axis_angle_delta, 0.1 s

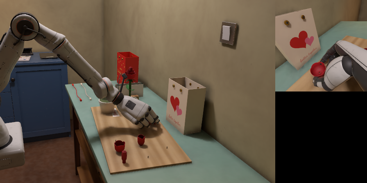R 774 -95 40, 66 23 -71, 32 -95 0, 30, tips 21 30 177, 21 101 178, 9 62 105, -14 57 93, -30 55 84. Camera 193 -1156 611, 40 85 -33, 91 -42 4

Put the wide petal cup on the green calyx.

gripper: 1.3; thumb: 0.1 1.2 -0.2; index: 0.1 -0.9 -0.2; middle: 0.0 -0.1 -0.5; ring: 0.0 0.0 -0.3; little: 0.1 0.0 -0.4
